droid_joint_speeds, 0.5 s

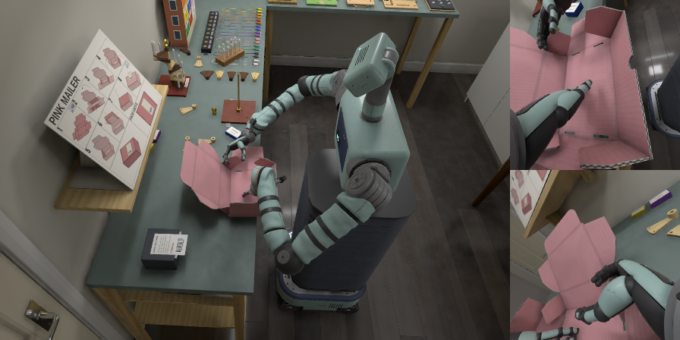R joints 25 52 -45 103 121 -16 35, 452 -94 935, -8 99 -10, 96 4 -28, 50, tips 13 8 105, 17 70 106, 6 71 105. L joints 47 38 -58 118 84 -108 65, 344 81 879, -27 30 -92, -63 66 40, 25, tips 47 -87 63, 22 -121 81, 4 -129 85. Torso joints 294. Base. Camera 367 849 2042, 0 -63 -78, -100 -3 2

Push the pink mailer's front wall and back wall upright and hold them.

[-0.26, 0.08, 0.07, 0.24, -0.07, 0.08, -0.10, 0.38, 0.000, 0.000, 0.000, 0.000, 0.000, 0.000, -0.004, 0.001, 0.000, 0.00, 0.00, 0.00, 0.00, 0.00, 0.00, 0.00, 0.87, 0.000, 0.000, 0.000, 0.000, 0.000, 0.000, 0.000, 0.000, 0.000, 0.000, 0.000, 0.000, 0.000]
